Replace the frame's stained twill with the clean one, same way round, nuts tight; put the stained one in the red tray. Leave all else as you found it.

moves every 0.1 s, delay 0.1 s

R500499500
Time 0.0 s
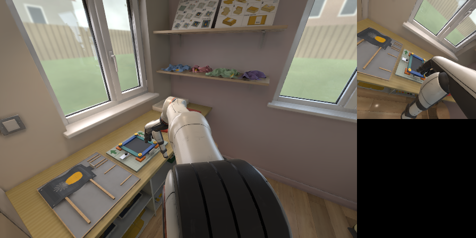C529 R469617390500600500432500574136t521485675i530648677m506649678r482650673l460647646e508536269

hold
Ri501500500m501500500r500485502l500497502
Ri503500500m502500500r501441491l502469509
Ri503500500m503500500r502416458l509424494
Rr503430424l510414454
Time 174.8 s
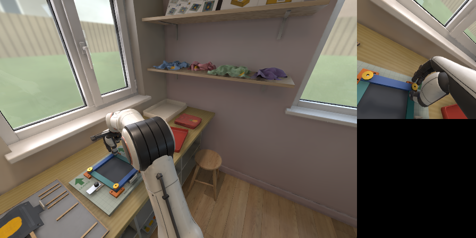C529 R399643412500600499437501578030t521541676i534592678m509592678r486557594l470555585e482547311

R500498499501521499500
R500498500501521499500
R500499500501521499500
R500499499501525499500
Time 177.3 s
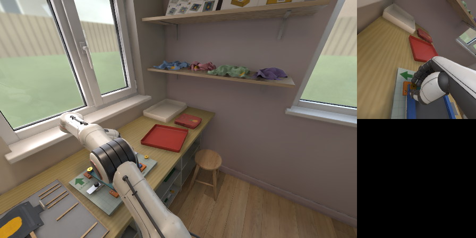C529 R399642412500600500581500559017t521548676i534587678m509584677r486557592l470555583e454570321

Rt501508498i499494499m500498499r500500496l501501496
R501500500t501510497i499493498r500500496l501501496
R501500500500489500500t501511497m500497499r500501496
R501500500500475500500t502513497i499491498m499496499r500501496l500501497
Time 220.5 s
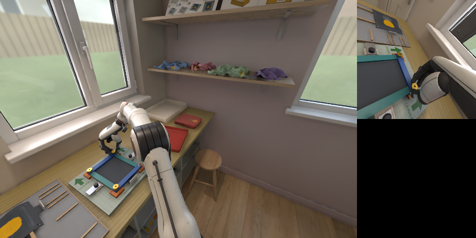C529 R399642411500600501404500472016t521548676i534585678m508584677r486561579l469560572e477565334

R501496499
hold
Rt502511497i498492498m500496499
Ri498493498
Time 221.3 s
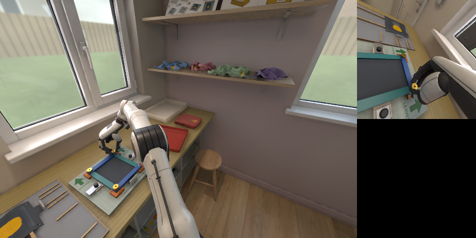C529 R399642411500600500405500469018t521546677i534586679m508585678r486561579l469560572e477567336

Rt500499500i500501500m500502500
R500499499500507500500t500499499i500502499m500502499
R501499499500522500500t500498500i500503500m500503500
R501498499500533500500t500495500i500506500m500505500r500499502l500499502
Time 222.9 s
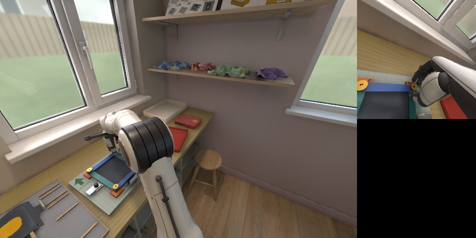C529 R399642411499600499451500587031t521541677i534593678m509592678r486557594l470556584e481546309

R500499499501522499500
R500499499501524499500
R500499500501529499500
R500500500501534499500
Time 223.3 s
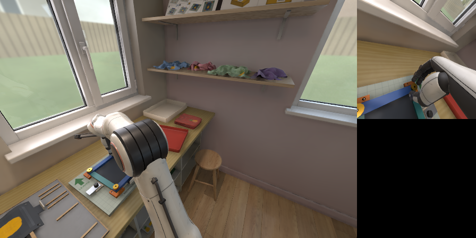C529 R399642411499600499481500598031t521541677i534593678m509592678r486557594l470556584e479547308

R500499500501537498500
R500500500500540498500
R500500500500541499500
R501500499500539499500
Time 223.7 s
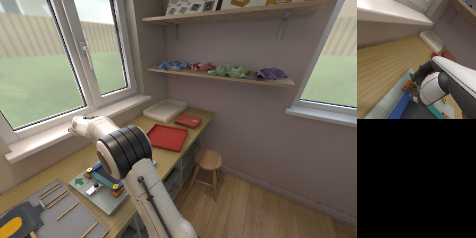C529 R399642412499600500537500593031t521541677i534593678m509592678r486557594l470556584e469553311

R501500499499537498500
R501500499499534498500i500499500
R500501499499522499500
hold
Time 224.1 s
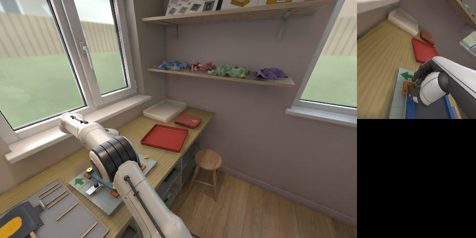C529 R399642412499600501580500560030t521541677i534592678m509592678r486557594l470556584e454569321

hold
hold
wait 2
R502500500t500505500i500494500m500495500
R502501500
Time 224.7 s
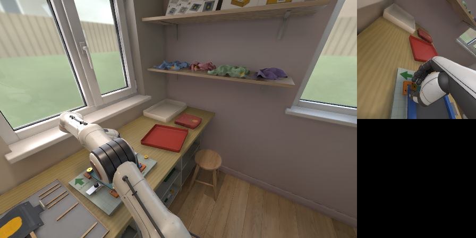C529 R399642411500600500581500559030t521541677i534592678m509592678r486557594l470556584e454570321

Rt500505500i500493499m500495500
Rt500504500i500495499m500495500
Rt500501500i500499500m499500500
R501499499500498500500t501507498i499496499m499498499r500500498l501500499
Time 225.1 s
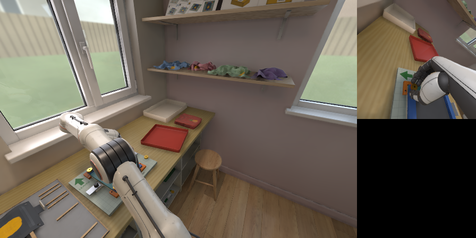C529 R399642412500600500581500559019t521545677i534585678m509586678r486557594l470556584e454570321

R501499499500485500500t501513496i499494498m499496498r500500496l501500496
R501499500500472500500t502517495i498491497m500493497r500500496
R501498499500465501500r500500496l501501496
R501499499501462501500t502516495i498490497m500493497r500500496l501501496
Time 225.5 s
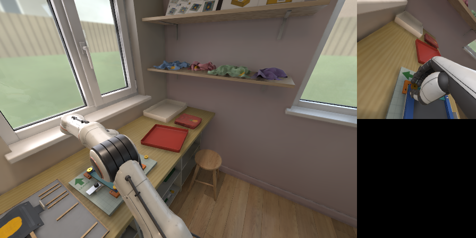C529 R399643412501600499561500579016t521547676i534584678m509585677r486557590l470556581e461560316

R501498499501459501500r500500496
R501498499500459501500r500501496l500501497
R501499499500462502500r500501496l500501497
R501499499500465502500
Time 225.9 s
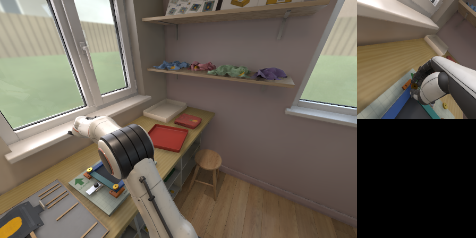C529 R399643412502600499504501600016t521548676i534584678m509585677r486557585l470557577e474549309

R501498499500468502500r499501497l500501497
R502498500501473502500
R502499500501478502500t501515496r499502498l500501498
R502499500500479501500
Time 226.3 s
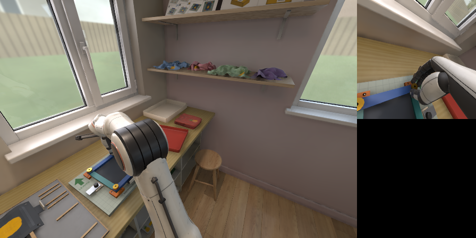C529 R399643411501600500460500592016t521548676i534585678m509585677r486558581l469559573e480546309

R501498500500479501500
R501499500500479501500r500502499
R502499501499479501500
R501499501499479501500
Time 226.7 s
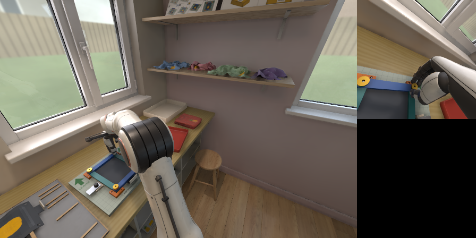C529 R399643411501600501433500574016t521547676i534584678m509585677r486560580l469559573e482547311

R501499500499479501500
R501499500499479501500
R501499500499476501500
R501499500500472501500
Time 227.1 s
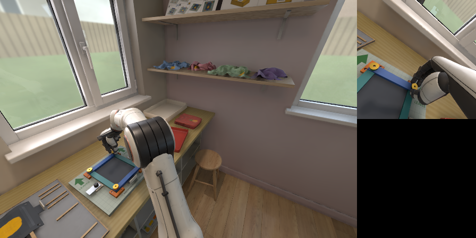C529 R399643411501600500413501549016t521547676i534584678m509585677r486561580l469559573e482550317

R501499500499469502500
R501499500499467501500
R500499500499465501500
R500499500499462501500
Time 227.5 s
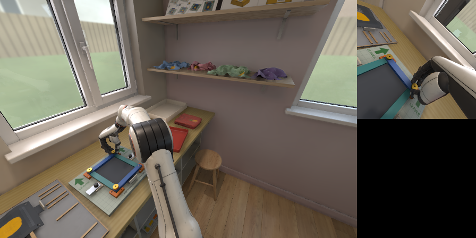C529 R399643411500600501400500510016t521547676i534584678m509585677r486561580l469559573e481555325

R501499500498470500500
R501497500498486500500
R501495499499496500500
R501496499
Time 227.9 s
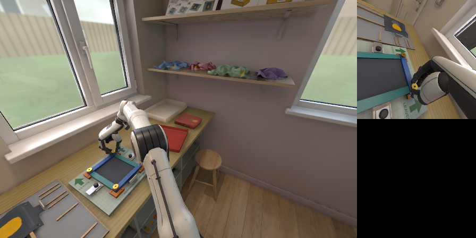C529 R399642411500600500405500469016t521547676i534584678m509585677r486561580l469559573e477567336

Rt502510497i499493498m500496499r499501499
hold
hold
R502493501500505500500
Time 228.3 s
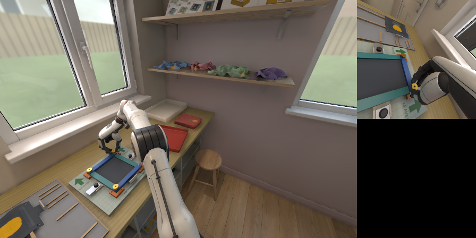C529 R399642411500600500405500469016t521547676i534584678m509585678r485561580l469559573e476567336

R503489504500510500500
R506491510500514500500t502512497i498492497
R509498516500516500500t502513496i498491497m500495498
R511501519500517501500t502515496i498490497m500494498
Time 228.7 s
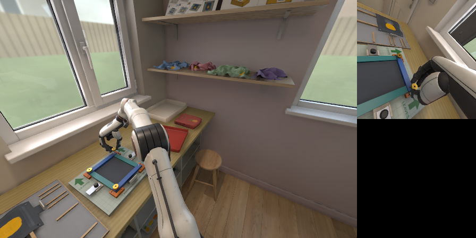C529 R400639415500600499401500485016t521547676i534584678m509585678r485561580l469559573e479564334

R511501518501517501500t502516495m500493497
R511502518501517500500
R510503517501517500500
R507513511501516500500
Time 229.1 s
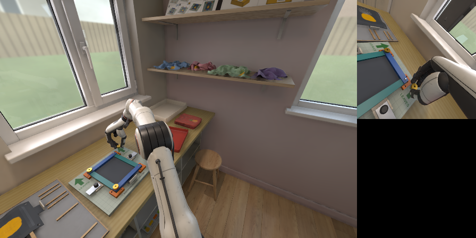C529 R405640423500600499401500511016t521547676i534584678m509585677r485561580l469559572e482561333

R503522504501513500500
R501522500501508500500
R500516499502504500500
R500508499
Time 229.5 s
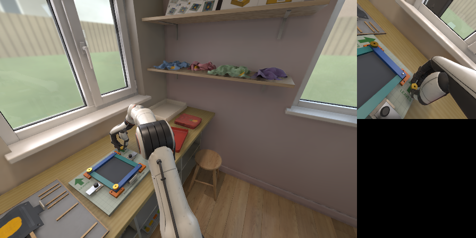C529 R406649426500600499404500528016t521547676i534584678m509585677r485561580l469559572e482560331

hold
Rt502510497i498493497m500496498l500500499
Rt502512497i498492497
Rt502510498i498493498
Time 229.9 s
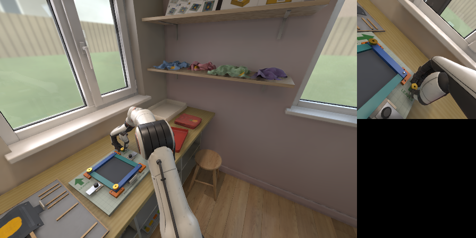C529 R406650426499600500404499528016t522547676i534584678m509584677r485561579l469559572e482560331

Rt500504500i500498500m500499500l501500501
Rt499500500i501500500m500501500
Rt500499500i500501500m500501500
Rt500498500i500502500m500502500
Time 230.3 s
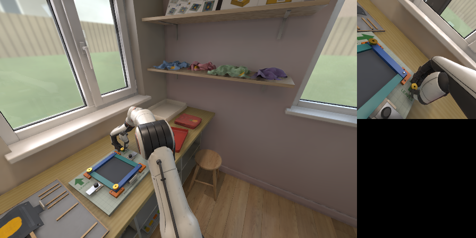C529 R406650426500600500404500528018t522546677i534585679m509586678r485561579l469559572e482560331

Rt500497500i500503500m500502500
Rt500494500i500507500m500505500r500499502l500499502
Rt500493500i499508500r500500505l500500504
Rt500493500i499507500r500499506l501498507
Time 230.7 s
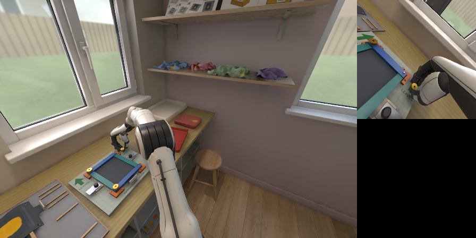C529 R406650426500600500404500528023t521544676i534588678m509589678r485561580l468559573e482560331

Rt500494500i499505499r501495506l501499504
Rm500501500r501496506l502497505
Rt500500501i501500500r500498508l501498506
Rt500504499i500498500m500498499r500500505l501499505
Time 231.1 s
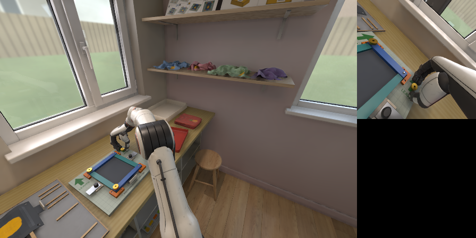C529 R406650426500600500404500528034t521538676i533596677m509592678r486557589l469556580e482560331

Rt501511498i500495499m500495498r500501499l500501499
R500498499500501500500t501517496i499492499m499492498r500500496l501501496
R500485499500505500500t501514497i499494499r500500496
R500470499500509500500t500506499r500500496l501501497
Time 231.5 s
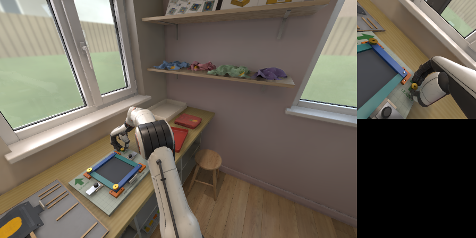C529 R406649425500600500405500530018t522549674i533589677m509588676r486557590l470556581e482559330

R500463498501512500500t500502500i500498500r500500496l501501497
R498466495501515500500t499500500i500499500m500497499r500501496l501501497
R495479490500517500500t499499500m501498500r500501496l500501497
R493491487500517500500t499499500i500501500m501499500l500501497
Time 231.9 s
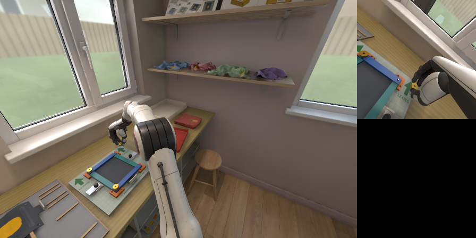C529 R405635424499600500413499549019t522548675i533589677m508587677r486557585l470558577e484552321

R493499486500518500500t499499501m500500501r499502498l500500499
R492499485501518500500t499498501r499501501l500499501
R493499485501518499500t500494501i501503501m500506501r500499510l501498509
R493499485500518499500l501498509
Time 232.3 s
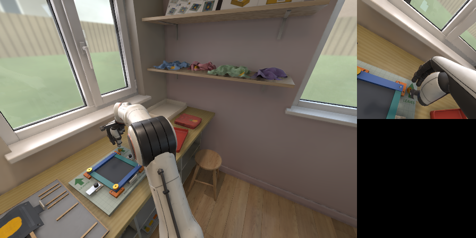C529 R402635418499600500429500571022t521545676i533590677m509587678r486559584l469557576e483547313

R493499486500518499500r500499507
R492499485501518499500r500500503
R492500485501518499500
R493499485500518500500
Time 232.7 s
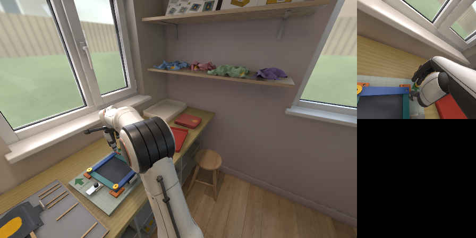C529 R399635412500600500452500588030t521541676i534592678m509592678r486557593l470556584e482545307

R493499486500518500500
R493499486500518499500
R493500486500518499500
R493500486500518499500
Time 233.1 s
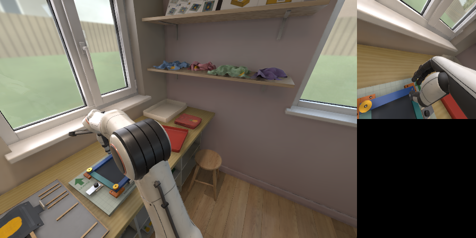C529 R396635407499600500474499597030t521541676i534592678m509592678r486557594l470556584e480545305

R493500486499518499500
R493500485499518499500
R494501485500518499500
R493501485500519499500
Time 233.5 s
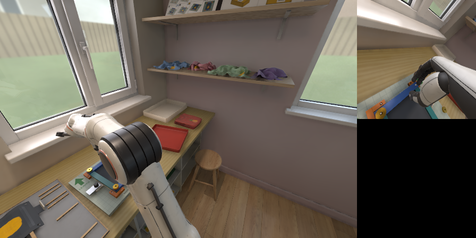C529 R392635401499600501505499600030t521541676i534592678m509592678r486557594l470556584e473547303

R493500486499519499500
R493500486499518499500
R494500486499518499500
R494501485499518499500
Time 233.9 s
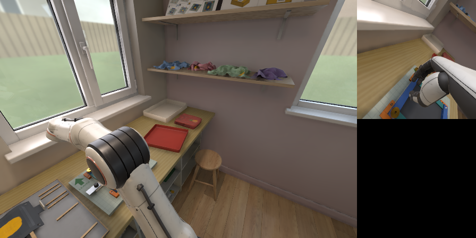C529 R389635396499600501530499595030t521541676i534592678m509592678r486557594l470556584e468550304

R494501485499518499500
R493501485499519499500
R493500486499519499500
R494501486498518499500
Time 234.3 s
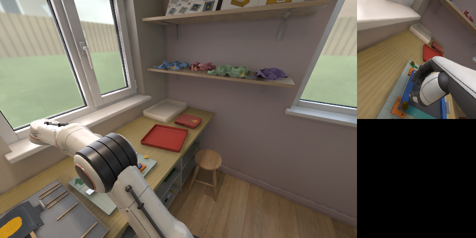C529 R386635389500600502558499581030t521541676i534592678m509592678r486557594l470556584e457557306

R494501486498518500500
R494501486499518500500
R494500485499518500500
R494502485499518500500
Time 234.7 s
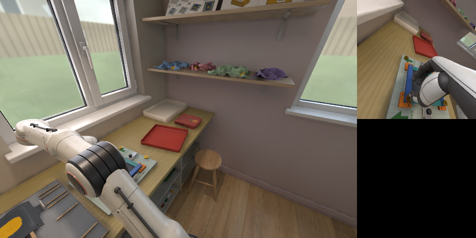C529 R383634383500600502578499562030t521541676i534592678m509592678r486557594l470556584e449565308

R495505487498518499500
R496510489498516499500
R498519493498513500500
R500523497499509500500
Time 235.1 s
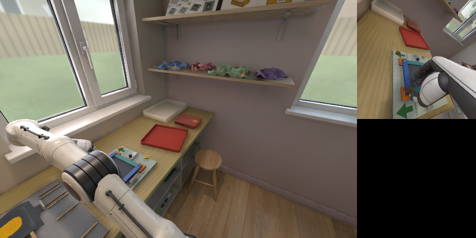C529 R380637378500600501592499540030t521541676i534592678m509592678r486557594l470556584e442575311

R501515500499504500500
R501504499
hold
hold
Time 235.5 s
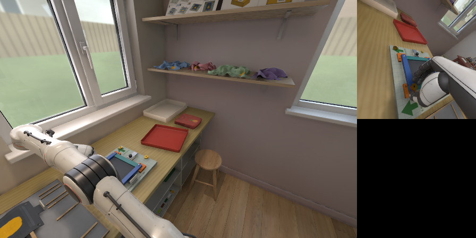C529 R380643377500600500594499535030t521541676i534592678m509592678r486557594l470556584e441578312

R503500501t500502500i500497500m500497500
R504501501t500507500i500492500m500491500
Rt500501500i500499500m500499500
Rt501509498i499496499m500496498r500500498l500500498
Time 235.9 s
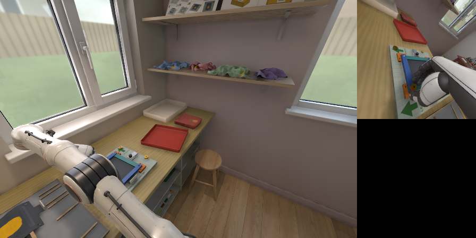C529 R380643378500600500594500535025t521543676i534589678m509589678r486557594l470556584e442577312

Rt501516496i498494498m499495497r500500496l500500496
R502499500500498500500t502523493i498489497m499489496r500500496l501500496
R502499501500488500500i499489497r500500496l501501496
R502499500500476500500t501521493r500500496l501501496
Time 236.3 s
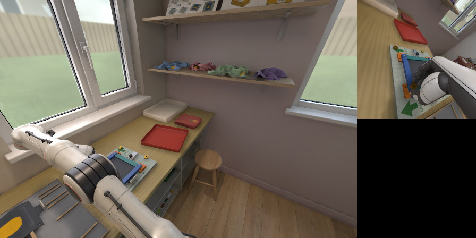C529 R380643378500600500593500536016t522548676i533586678m508584676r486557590l470556581e442576312

R501499499500470501500i498489496r499500496
R501499499500467501500r499501496l500501497
R501499499500463501500r500501496l500501497
R501499499500459501500r500501496l500501497
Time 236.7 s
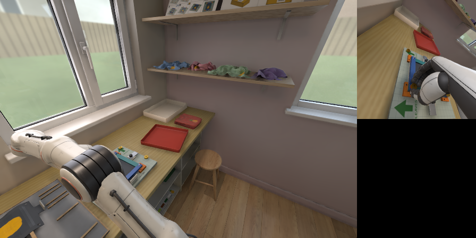C529 R381643378501600499565500576015t521549675i533586677m508584676r486557585l470557576e455558303

R501499499501457501500
R501499499501456501500r499501497l500501498
R501499498500455501500
R501499498500453502500
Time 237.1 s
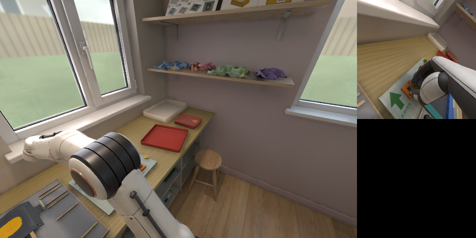C529 R380643378502600500506500600015t521549675i533586677m508584676r486558581l469559573e470546297

R501499499500459502500r500502499
R502499499500470502500
R501499499500477502500
R501499499500479502500
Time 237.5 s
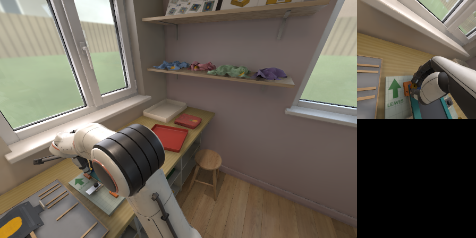C529 R380643378501600500453501588015t521549675i533586677m508584676r486560580l469559573e479542296

R501499500500479501500
R501499500500479501500
R501499500499480501500
R501499500499481501500
